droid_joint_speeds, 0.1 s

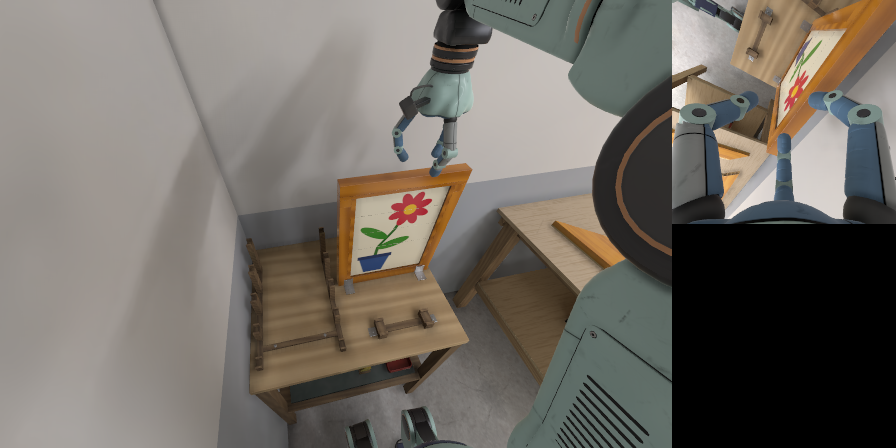R joints 8 5 73 1 93 -8, 434 -57 485, -1 -1 -100, 100 0 -1, 61, tips 0 -39 147, 33 19 147, -33 19 147. Torso joints 209. Base. Head -12 46. Camera 55 194 739, 68 -14 -72, -20 -98 0

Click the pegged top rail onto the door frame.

[0.05, -0.30, 0.34, 0.01, -0.04, -0.05, 0.57, 0.000, 0.000, 0.000, 0.000, 0.000, 0.000, 0.000, 0.000, 0.000, 0.000, 0.000, 0.000, 0.00, 0.00, 0.00]
